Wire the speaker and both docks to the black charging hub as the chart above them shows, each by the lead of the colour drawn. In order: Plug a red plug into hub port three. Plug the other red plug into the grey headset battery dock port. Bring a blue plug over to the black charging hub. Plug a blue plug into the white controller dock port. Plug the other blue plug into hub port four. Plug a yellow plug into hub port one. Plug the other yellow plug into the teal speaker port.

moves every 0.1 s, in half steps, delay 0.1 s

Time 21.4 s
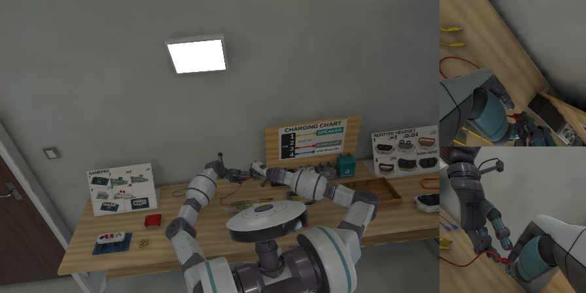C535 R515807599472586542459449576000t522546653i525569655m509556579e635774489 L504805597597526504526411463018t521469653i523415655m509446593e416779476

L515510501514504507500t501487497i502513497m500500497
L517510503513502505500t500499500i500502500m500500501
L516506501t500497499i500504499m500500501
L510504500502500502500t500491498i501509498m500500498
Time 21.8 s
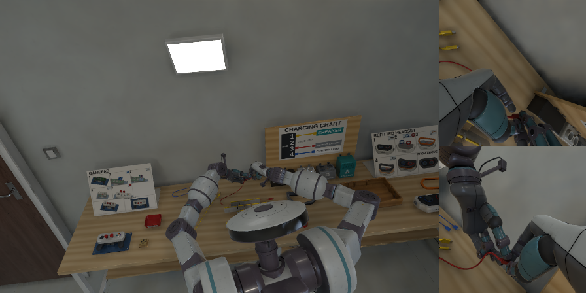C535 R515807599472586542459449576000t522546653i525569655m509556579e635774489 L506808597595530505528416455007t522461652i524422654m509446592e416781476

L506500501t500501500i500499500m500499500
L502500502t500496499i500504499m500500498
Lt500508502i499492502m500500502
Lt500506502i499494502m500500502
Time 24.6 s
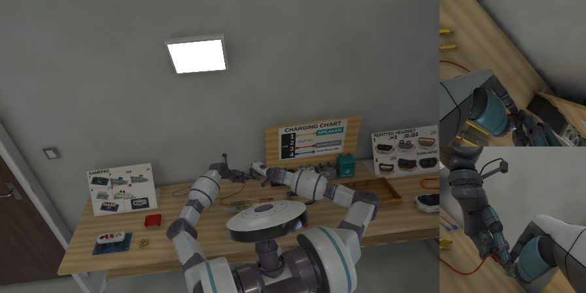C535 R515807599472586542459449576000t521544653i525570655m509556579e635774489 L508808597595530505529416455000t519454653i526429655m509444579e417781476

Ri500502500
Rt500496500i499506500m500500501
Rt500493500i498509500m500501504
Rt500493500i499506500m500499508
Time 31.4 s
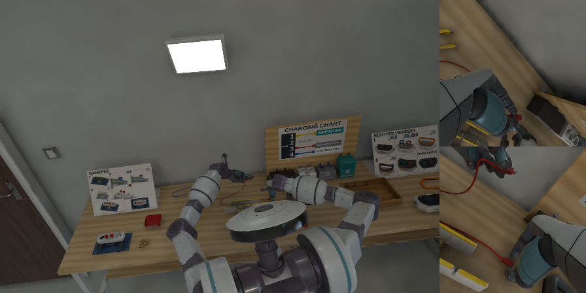C535 R542841582500600500496500600008t521538653i523579655m509555593e636774488 L508808597595530505529416454000t518456654i524429656m509444579e417781476

Rt500504500i501496500
hold
Rt500504500i501495500
Rt500504500i500495500
Rt500504500
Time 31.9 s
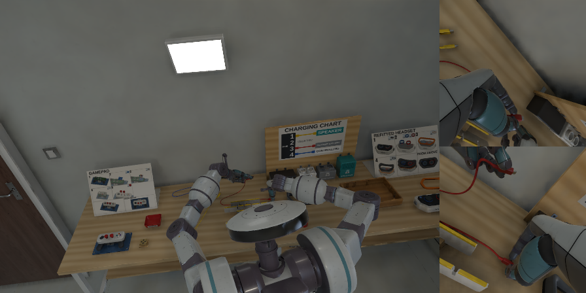C535 R542841583500600500496500600001t522543653i524574655m509555593e636774488 L508808597595530505529416454000t518456654i524429656m509444579e417781476

Rt500504500i500495500
Rt500504500i501495500
Rt500499500i501498500
Rt500505498i501495498m500500499
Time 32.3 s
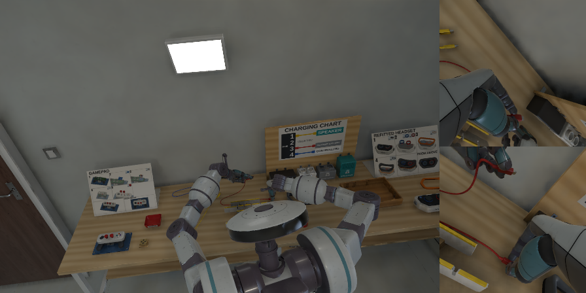C535 R542841583500600500496500600000t522545654i524571656m509555593e636774488 L508808597595530505529416454000t518456654i524429656m509444579e417781476

Rt501510496i502490496m500499496
Rt502515495i502487495
Rm500500496
Rm500500496
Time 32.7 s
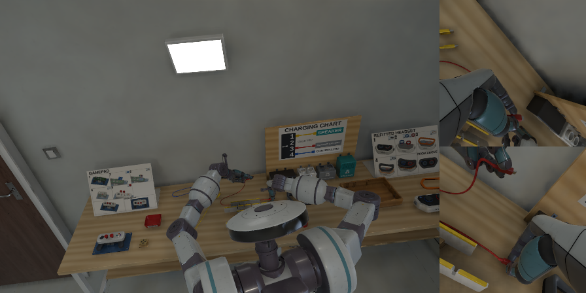C535 R542841583500600500496500600000t521546653i525569655m509554589e636774488 L508808597595530505529416454000t518456654i524429656m509444579e417781476

Rm500500496
Rm500500496
hold
Ri502487495m500500496 L500498500t505486496i502513496
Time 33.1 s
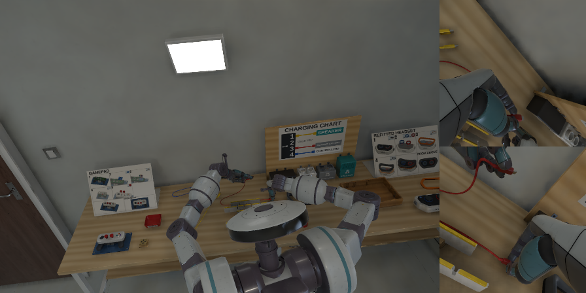C535 R542841583500600500496500600000t521546653i525569655m509554584e636774488 L508808597595530505529416454000t518456654i524429656m509444579e417781476

R500494498 L498488498500496502500t505482494i503517494
R500484498t502514495m500500496 L493476497503490505500t505481494i503518494
R502466500 L489458496504486509500
R500450500m500501498 L487446495504482511500
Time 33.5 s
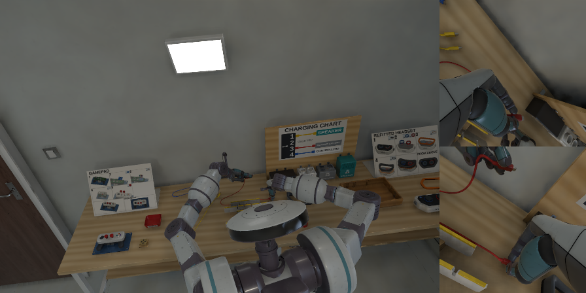C535 R542839582500600500496500600000t521547652i525569655m509554580e637773488 L506805597594533510534417455000t518455653i525429656m509444579e415780476

R498430500502498500500 L485438495505478513500
R496416499502496500500 L485440495505478513500
R494404499502492502500 L485440497505478513500e478454505
R490396500505490503500 L485440497505478513500e483450508
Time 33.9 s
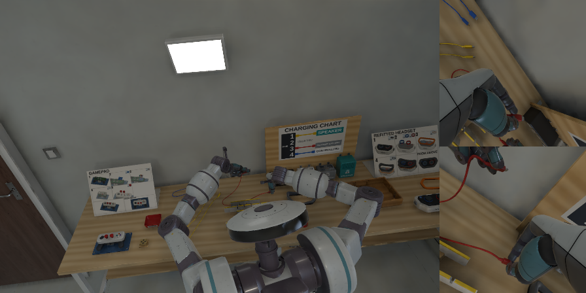C535 R541823582500600502494498600000t521547652i525569655m509555579e638769489 L503792597588541526548423459000t518455653i525429656m509444579e409773475

R490392500507490503500 L487438497505480515500
R489394498504488501500 L487440495505480513500
R490394500504488501500 L485440497505478513500
R488394501505488503500 L485442497503478514500
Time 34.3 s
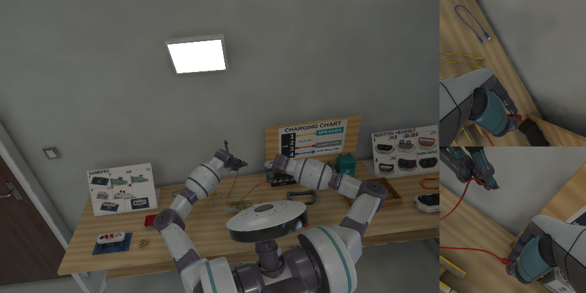C535 R539800582498600506486494599000t521547652i525569655m509555579e640761489 L499779596578548541562430465000t518455653i525429656m509444579e406763476

R488394501507488503500t503513496 L487440497503478514500e504448511
R489394498507490503500 L487440497505478515500e507444513
R489394498505490503500 L487440497505478515500e511450512
R490394500504488501500 L489442496505478513500e515454513
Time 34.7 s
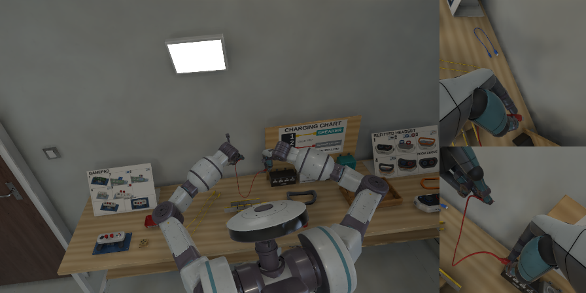C535 R536777582495599510478489597000t522547652i525569655m509555579e640754491 L495767596564553555574438474000t518455653i525429656m509444579e406753478

R488396501506488501500 L487440499505478513500e517452513
R485402499507490503500 L485444499503478514500e519456510
R477426499505490503500 L467454497503478516500e507460505
R467454499505488503500 L444470496505478515500e489468496
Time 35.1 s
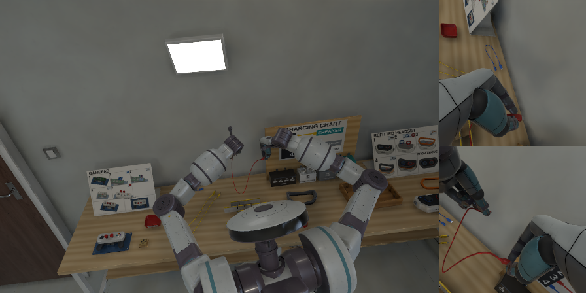C535 R533755582493599514470484594000t522547652i525569654m509555579e638746493 L491754596549557566583446485000t518455653i525429656m509444579e409743481

R455484501507488503500 L417486495505478513500e470482486
R447494501507490503500 L401494496505478513500e461488480
R447502499507490503500 L395500496505478513500e459492478
R449502499507488503500 L394502494505478513500e458494476
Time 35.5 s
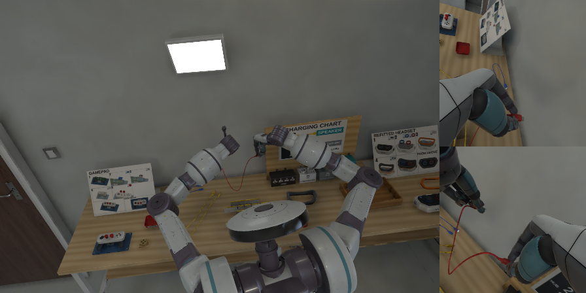C535 R523752582490598517463480591000t522547652i525569654m509555579e634745497 L472751595532558575589455497000t518455653i525429656m509444579e404738478

R451502500507488503500 L396498493505478513500e460492476
R449500499507488503500 L399500495503478514500e464492477
R449502499505488503500t504514496m500501500 L397502495503478514500e467496478
R449500501507490503500 L395500496505478515500e469496480
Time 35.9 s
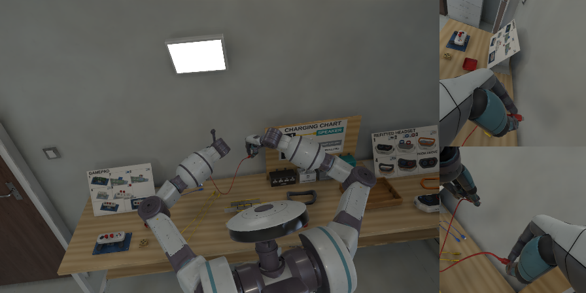C535 R512752582486597521455475586000t522547652i525569654m509555579e629747500 L449751593514558580593464510000t518455653i525429656m509444579e395737473

R447500499507490503500 L395502496505478515500e469496478
R447500499507488503500 L397500495505476513500e473496479
R449500499505488503500 L394500494505476513500e473496479
R451502498507488503500 L399500495505478513500e475498481
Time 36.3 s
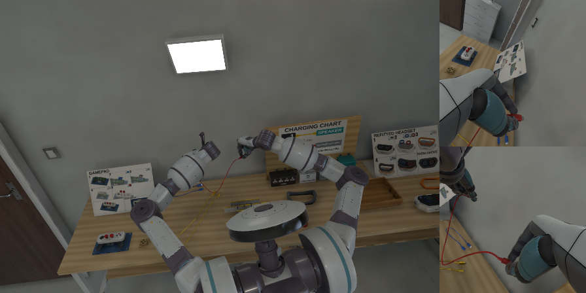C535 R500752582483596524449471581000t522547653i525569655m509556579e623748504 L425751592494555583593473525000t518455653i525429656m509444579e388736468

R451502498507490503500 L397502495505478515500e478500482
R449498501507490503500 L399500497505478515500e483498485
R459502500505490503500 L416502497504480511500e487500488
R469502500503492503500 L438500499504486507500e492500493
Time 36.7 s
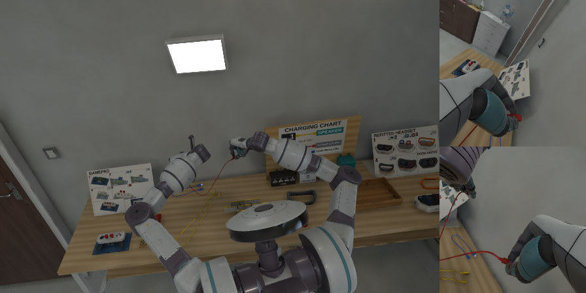C535 R489752582480594527443466575000t522547653i525569655m509556579e616749507 L402751591475551583590481538000t518455653i525429656m509444579e383736464

R485500499 L469498498503492505500
hold
hold
L500500500
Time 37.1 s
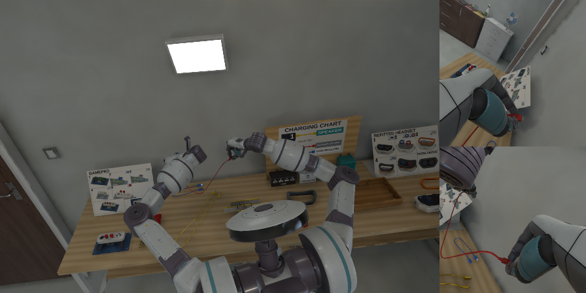C535 R486752582478594527441465573000t522547653i525569655m509556579e614750508 L396751591470549582589483543000t518455653i525429656m509444579e382736463

R500500500502500500500
hold
hold
R500500500 L500502500
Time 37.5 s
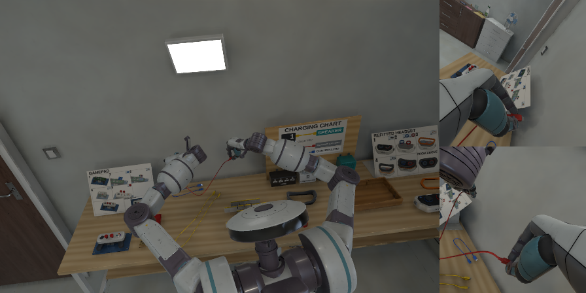C535 R486752582478594528441465573000t522547653i525569655m509556579e614750508 L396751591470549582589483543000t518455653i525429656m509444579e382736463

hold
hold
hold
hold
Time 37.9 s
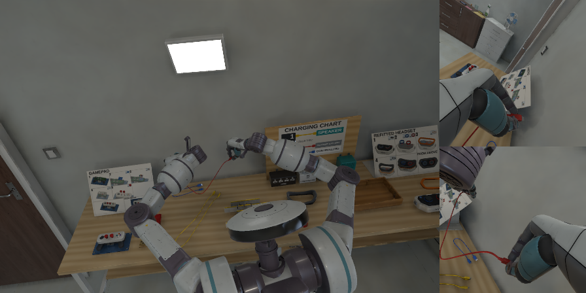C535 R486752582478594528441465573000t522547653i525569655m509556579e614750508 L396752591470549582589483543000t518455653i525429656m509444579e382736463

hold
B500498499
B499494499
B498491498
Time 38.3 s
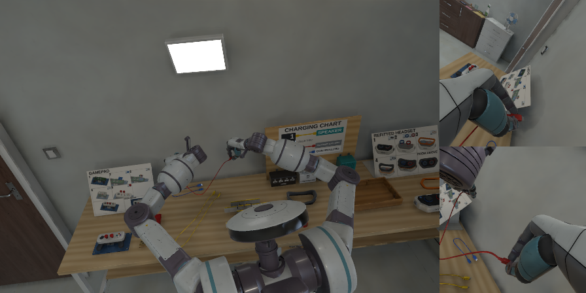C535 R487752582478594528441465573000t522547653i525569655m509556579e615750508 L397752591470549582589483542000t518455653i525429656m509444579e382736463

L504498501 B498488497
B497486496
B497483496
B496480495
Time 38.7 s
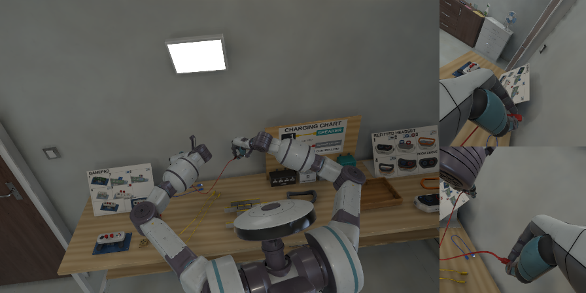C535 R496752583479594528442465574000t522547653i525569655m509556579e623750507 L406752593471549582589483542000t518455653i525429656m509444579e390736465

B496478494
B495476493
B495473493
B495470493
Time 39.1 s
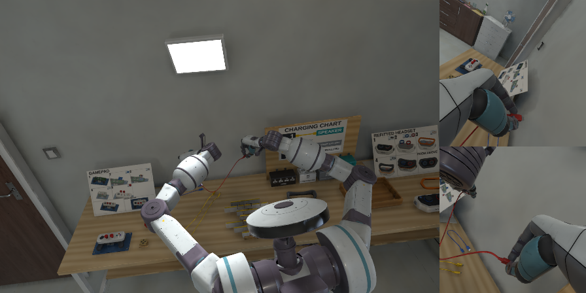C535 R509752584479594528444465575000t522547653i525569655m509556579e633750506 L419752595472549583590483540000t518455653i525429656m509444579e399736467

B494469492
B493467491
B493465491
B494464491
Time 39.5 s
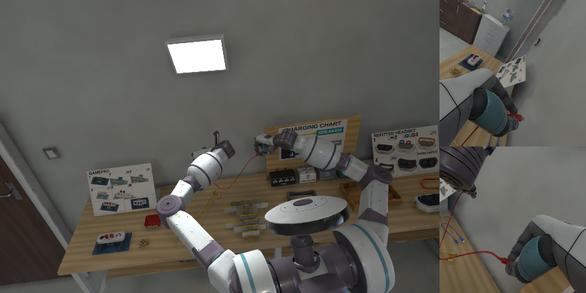C535 R528752585480594529445465576000t522547653i525569655m509556579e650750504 L438752599474549584591483538000t518455653i525429656m509444579e415736471

B493463491
B493462490
B492461490
Rt505514495 B492461490
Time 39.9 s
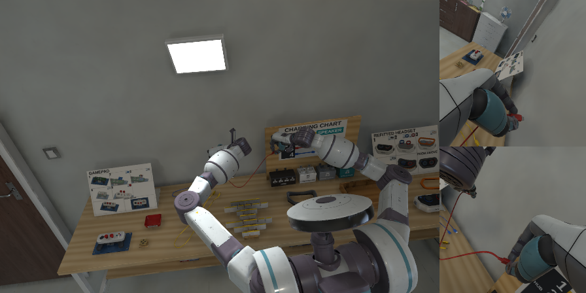C535 R551752585480594529448465578000t522547653i525569655m509556579e670750501 L461752602477549584592483535000t518455653i525429656m509444579e434736475

B492460490
B493460489
B493460489
B493461490
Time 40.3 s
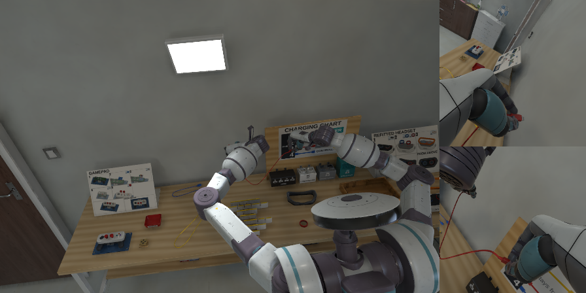C535 R575752585481594530450465579000t523547653i525569655m509556579e691750497 L486751604479549585593483532000t518455653i525429656m509444579e455736478

B492461490
B492462490
B493463491
B493465491
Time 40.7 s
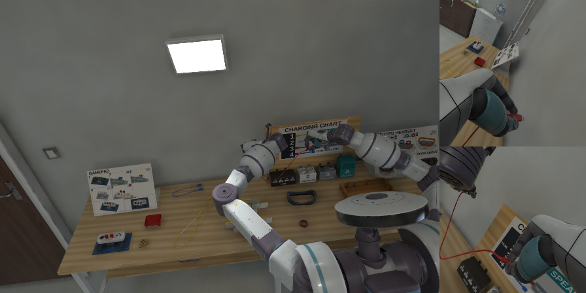C535 R599752584482594531452465581000t523547653i525569655m509556579e712750493 L511752606482549585594483530000t518455653i525429656m509444579e476736481

B494466491
B494468491
B494469492
B494471493
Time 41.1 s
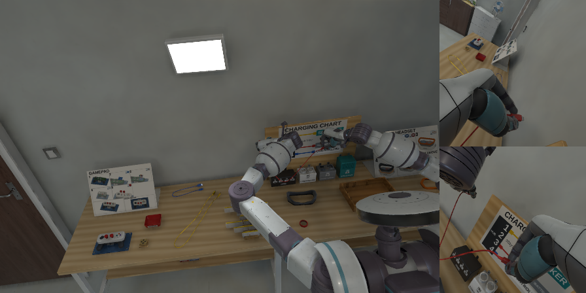C535 R619752583483594531455465582000t523547653i525569655m509556579e730750488 L532752607484549586595483527000t518455653i525429656m509444579e494736483

B495474493
B496476494
B496478494
B496481495
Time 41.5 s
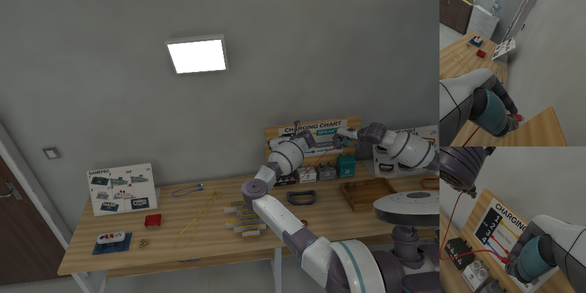C535 R635752581484594531456465583000t523547653i525569655m509556579e745750485 L548751607486549586595483525000t518455653i525429656m509444579e508736484

B497484496
B498487497
B498490497
B499492498
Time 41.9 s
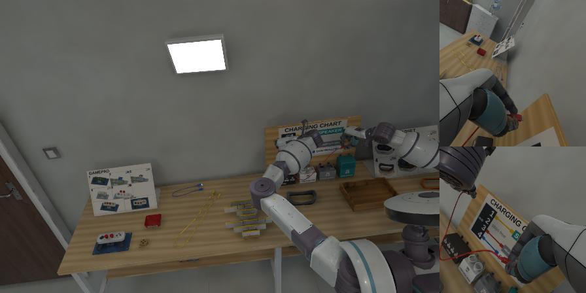C535 R644752580484594532457465583000t523547653i525569655m509556579e754750482 L557751607487549586596483524000t518455653i525429656m509444579e517736485

Rt503514495
B500498500
hold
hold
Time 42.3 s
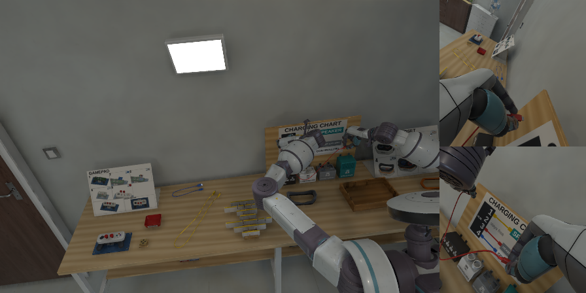C535 R646752580484594532457465583000t523547653i525569655m509556579e756750482 L560752608487549586596483524000t518455653i525429656m509444579e519736485

hold
hold
R500504500 L502504500
R500520500 L503520493498500500500
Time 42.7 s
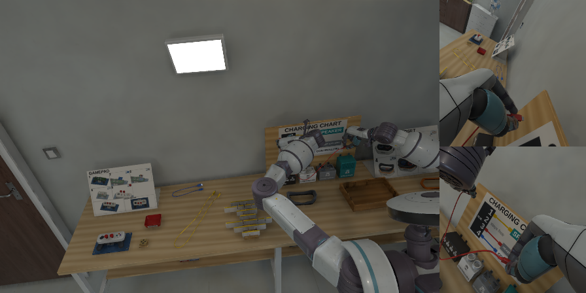C535 R646752580484594532457465583000t523547653i525569655m509556579e756750482 L559752608487549586596483524000t518455653i525429656m509444579e519736485

R498540500 L505540487
R496564501 L512566479496500499500e493528495
R496582499 L517586474492500500500e498534498
R496592499 L517594472492500500500
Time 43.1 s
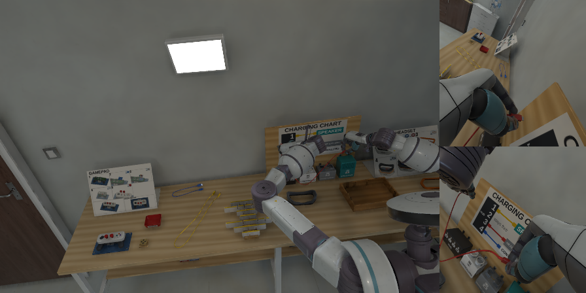C535 R645762580484594531457465583000t523547653i525569655m509556579e757754481 L561762604487551585596483524000t518455653i525429656m509444579e519740484

R496592499 L518596470492500500500e499562494
R494590499 L516594470492500500500e503570493
R494592499 L516596470492500500500e504576491
R496594499 L516596470492500500500e506576491
